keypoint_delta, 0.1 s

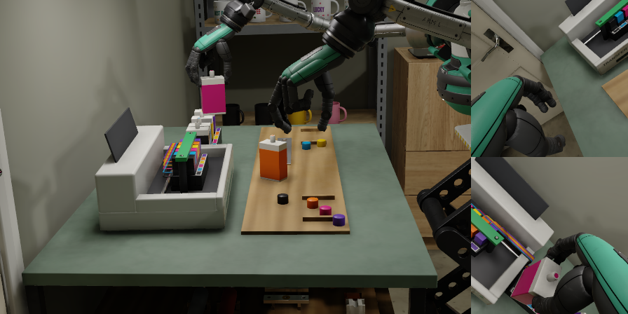R -72 298 1621, 1 100 1, -99 1 -14, 50, tips 15 12 124, 24 77 125, 6 77 125, -10 43 56, -22 42 51. L 103 280 1092, 0 100 0, 100 0 -9, 43, tips 15 -18 125, 24 -76 125, 6 -76 125, -10 -40 66, -21 -39 59. Base. Camera 528, -1 29 96, 100 4 0

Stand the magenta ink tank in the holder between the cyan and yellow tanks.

R480502549487501493514501508t501525496i499488498m500488497r500500500l500500500 L500500500496500500505500499t500500500i499500500m500499500r500500500l500500500 B500500500
